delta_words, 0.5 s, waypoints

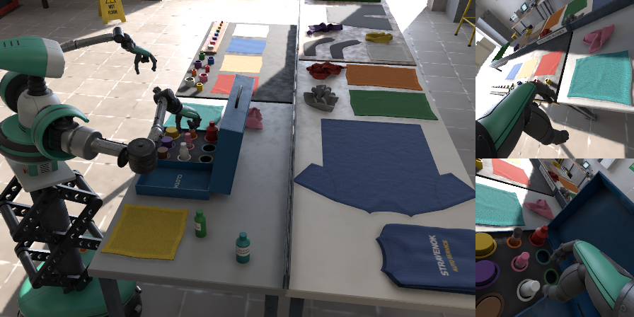R -214 1019 1644, -4 100 6, 82 0 58, 52, tips 15 13 125, 24 80 125, 6 81 125, -10 40 66, -22 39 60. L -459 962 2101, 0 100 0, -86 0 -52, 66, tips 15 -6 125, 23 -88 126, 6 -87 126, -10 -40 66, -22 -39 59. Base. Camera 2002, 0 58 81, 100 0 0

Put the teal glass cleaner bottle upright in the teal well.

R right 27 up 2 near 188 tipnear 4 cw 8 tipright 2 close 1t500500500i500500500r500500499l500500500 L right 0 open 1t500500500i500500500m500500500r500500500l500500500 B500500500
